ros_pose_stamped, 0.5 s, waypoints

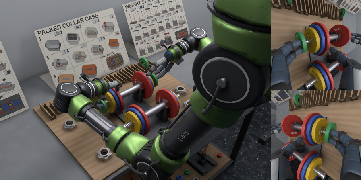R 589 -121 148, 31 60 -74, 22 -80 -56, 70, tips 0 -43 146, 12 46 146, -12 42 147. L 591 119 148, 29 -60 -74, -23 -80 56, 71, tips 0 44 146, 12 -46 146, -12 -43 147. Base. Camera -105 629 870, 57 -53 -62, -66 -75 4
right_pose: {position: {x: 0.5893, y: -0.1208, z: 0.1481}, orientation: {x: -0.931, y: -0.058, z: -0.183, w: 0.311}}
right_gripper: {position: 0.0700}
right_thumb: {thumb_x: 0.0000, thumb_y: -0.0432, thumb_z: 0.1455}
right_index: {index_x: 0.0115, index_y: 0.0459, index_z: 0.1463}
right_middle: {middle_x: -0.0115, middle_y: 0.0417, middle_z: 0.1470}
left_pose: {position: {x: 0.5908, y: 0.1189, z: 0.1481}, orientation: {x: 0.931, y: -0.065, z: 0.178, w: 0.311}}
left_gripper: {position: 0.0715}
left_thumb: {thumb_x: 0.0000, thumb_y: 0.0440, thumb_z: 0.1456}
left_index: {index_x: 0.0115, index_y: -0.0461, index_z: 0.1462}
left_middle: {middle_x: -0.0115, middle_y: -0.0431, middle_z: 0.1471}
base: {forward: 0.0000, left: 0.0000, turn_left: 0.000}

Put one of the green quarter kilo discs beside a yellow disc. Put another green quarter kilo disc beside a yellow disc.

right_pose: {position: {x: 0.5895, y: -0.0903, z: 0.1485}, orientation: {x: -0.932, y: -0.055, z: -0.184, w: 0.306}}
right_gripper: {position: 0.0727}
right_thumb: {thumb_x: 0.0000, thumb_y: -0.0451, thumb_z: 0.1454}
right_index: {index_x: 0.0115, index_y: 0.0445, index_z: 0.1466}
right_middle: {middle_x: -0.0115, middle_y: 0.0438, middle_z: 0.1469}
left_pose: {position: {x: 0.5905, y: 0.0883, z: 0.1485}, orientation: {x: 0.932, y: -0.064, z: 0.177, w: 0.308}}
left_gripper: {position: 0.0719}
left_thumb: {thumb_x: 0.0000, thumb_y: 0.0448, thumb_z: 0.1453}
left_index: {index_x: 0.0115, index_y: -0.0446, index_z: 0.1466}
left_middle: {middle_x: -0.0115, middle_y: -0.0443, middle_z: 0.1461}
base: {forward: -0.0003, left: 0.0001, turn_left: 0.000}
